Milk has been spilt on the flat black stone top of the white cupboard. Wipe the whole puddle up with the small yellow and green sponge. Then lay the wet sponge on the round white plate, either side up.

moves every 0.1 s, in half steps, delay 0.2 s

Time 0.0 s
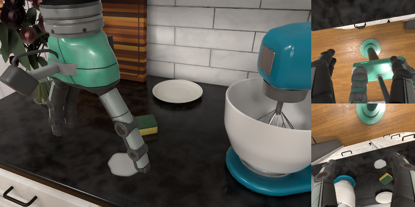C530 R481549309500600500418500557126t500425646i512574647m488574647e449468255 L387538337500600500582500443126t500575645i512426647m488426647e351464286

hold
R500504511503504497500t500506500i500494500m500494500
R499512527504510493500t500512500i500489500m500489500
R499520547508514489500i500489500m500489500
R496526564511518483500t500510499i500490499m500490499
R493532578513522482500t500507500i500491500m500491500
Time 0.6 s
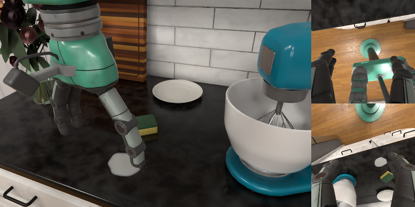C530 R481552314505600503422502562111t500435646i512564647m488564647e446469259 L387538337500600500582500443126t500575645i512426647m488426647e351464285

R495538591514522483500t500506500i500496500m500496500
R496542598514522483500t500499500
R495542599514522480500t500505502i500492501m500492501
R493542600515522482500t500498500i500498500m500498500
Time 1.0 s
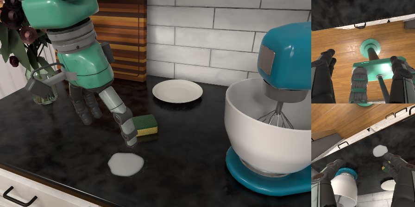C530 R480560333519598509434506575097t500442646i512557647m488557647e438475273 L387538337500600500582500443126t500575645i512426647m488426647e351464285

R493542598515522482500t500502500
R495538599515522482500t500514500i500491500m500491500
R495540599515522482500t500502499i500501499m500501499
R495546599514522480500t500506500i500496500m500496500
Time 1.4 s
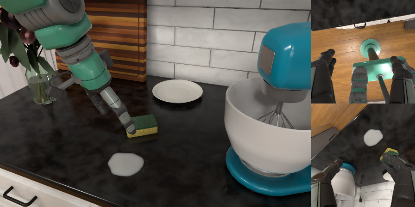C530 R479568355535593514449507586090t500445646i512553647m488553647e428486291 L387538337500600500582500443126t500575645i512426647m488426647e351464285

R495544599515520482500t500494499i500506500m500506500
R493548598514520483500i500504500m500504500
R493550598515522482500
R496552586514520483500
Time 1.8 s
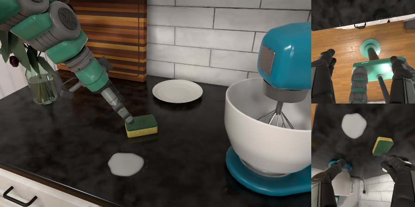C530 R479578377550586515464504593090t500446646i512553647m488553647e423502309 L387538337500600500582500443126t500575645i512426647m488426647e351464285

R496544572511514486500
R499534555508510491500
R500526540
R499514524
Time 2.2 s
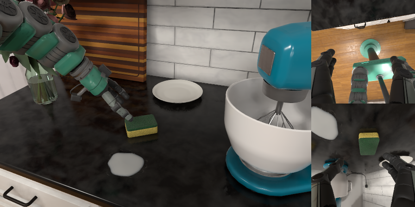C530 R478587393560579514477501597093t500444646i512554647m488554647e427518322 L387538337500600500582500443126t500575645i512426647m488426647e351464285

hold
R500500503
hold
R500500500t500501500i500499500m500499500
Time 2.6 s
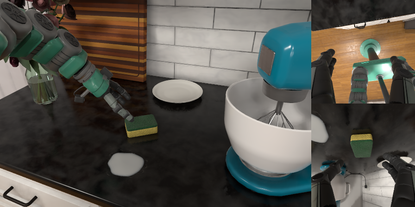C530 R478589396560579515477500597093t500444646i512555647m488555647e429521325 L387538337500600500582500443126t500575645i512426647m488426647e351464285

R506508500
R516522501t500501500
R523536503
R527546504
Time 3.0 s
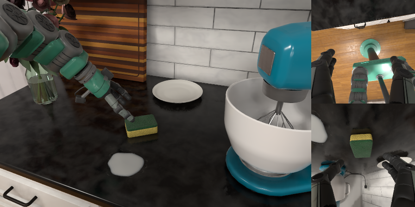C530 R480592396560579515477500597091t500445646i512554647m488554647e430522325 L387538337500600500582500443126t500575645i512426647m488426647e351464285

R525548506
R523544506e523530508
R517534503
R513526501
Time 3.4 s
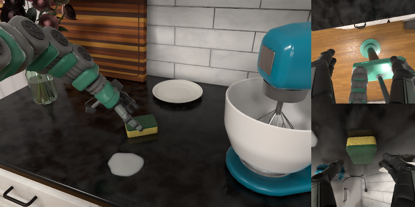C530 R485601398560579515477500597091t500445646i512554647m488554647e434528327 L387538337500600500582500443126t500575645i512426647m488426647e351464285

R507516501
hold
hold
hold
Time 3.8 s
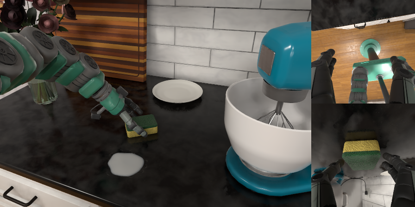C530 R487605398560579515477500597091t500445646i512554647m488554647e435531328 L387538337500600500582500443126t500575645i512426647m488426647e351464285

Rt500505500i500495500m500495500
Rt500511500i500489500m500489500
Ri500489500m500489500
Rt500508500i500489500m500489500
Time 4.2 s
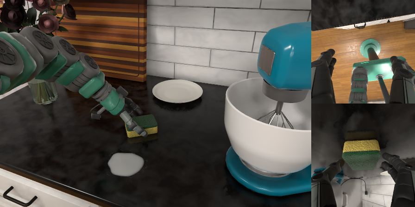C530 R487605398560579515476500597083t500450646i512550647m488550647e435531328 L387538337500600500582500443126t500575645i512426647m488426647e351464285

Rt500505500i500488500m500488500
Rt500504500i500495500m500495500
Rt500505500i500495500m500495500
Ri500496500m500496500
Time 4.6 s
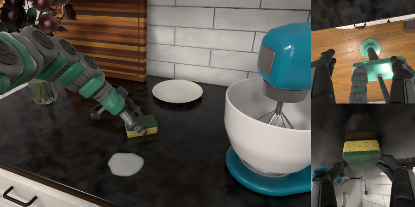C530 R487605398560579515476500597062t500458646i512537647m488537647e435531328 L387538337500600500582500443126t500575645i512426647m488426647e351464285

Rt500505500
Rt500505500
hold
Rt500501499
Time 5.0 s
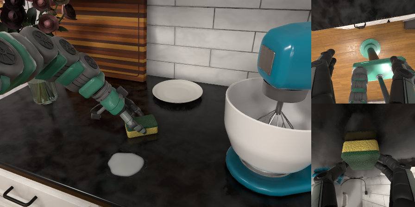C530 R487605398560579515476500597057t500461646i512535647m488535647e435531328 L387538337500600500582500443126t500575645i512426647m488426647e351464285

Rt500514497i500489498m500489498
Rt500525493i500480495m500481495
R497494497t500527493i500479495m500479495
R494484492t500518496i500484497m500485497
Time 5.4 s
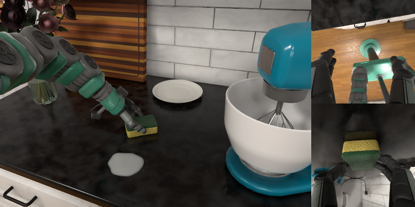C530 R487605398560579515476500597043t500469644i512530646m488529646e435531328 L387538337500600500582500443126t500575645i512426647m488426647e351464285

R487476484500496500500t500509499i500490499m500492499
R480470477499488501500t500504500i500493499m500495500
R472470469500480500500t500503500i500495499m500497500
R467480456499476499500t500502500i500496500m500498501
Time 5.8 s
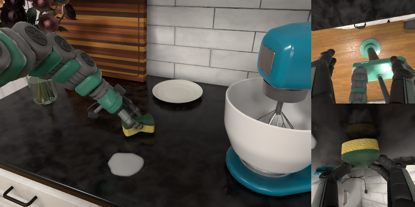C530 R484600395559579517472500596030t500475644i512524646m488521645e430525324 L387538337500600500582500443126t500575645i512426647m488426647e351464286

R464482453500472500500t500501500i500497500m500499500
R464490453499472501500i500497500m500499500e439466445
R463496452499472499500t500502500i500497500m500499500e449470446
R463498449499470499500e459464445
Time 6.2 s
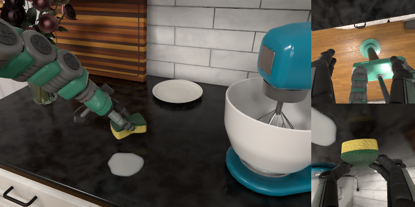C530 R477597385554579529453499588037t500471646i512526647m488524646e415516312 L387538337500600500582500443126t500575645i512426647m488426647e351464286

R460502446499468501500e477458444
R459502445499468501500t500504499i500496499e490456442
R459504448499468499500t500504499m500498499e501458442
R464508453499466499500t500504499i500496499e520462449
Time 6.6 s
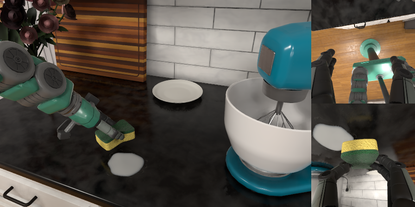C530 R468596374545579542433499574040t500469646i512527648m488525647e409507299 L387538337500600500582500443126t500575645i512426647m488426647e351464286

R472506460499468501500
R479502470499472501500t500504499i500496499
R484504482499478499500
R491502492
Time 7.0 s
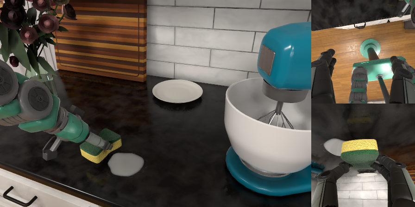C530 R461598366534579551417500556041t500468646i512528648m488526647e415500289 L387538337500600500582500443126t500575645i512426647m488426647e351464286

R499502496499498501500
hold
hold
R506518497
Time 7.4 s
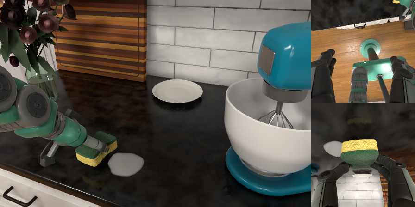C530 R460598365532579553415500552042t500467646i512528647m488526647e417499288 L387538337500600500582500443126t500575645i512426647m488426647e351464285

R510536493
R510538493
R510530496
R513518493
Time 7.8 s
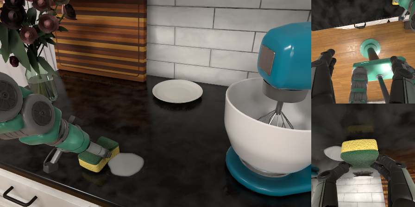C530 R461604364532579552415500552042t500467646i512528647m488526647e419502290 L387538337500600500582500443126t500575645i512426647m488426647e351464285

R518506487m500497500
R527504484500500500500
R531504483
R535504479
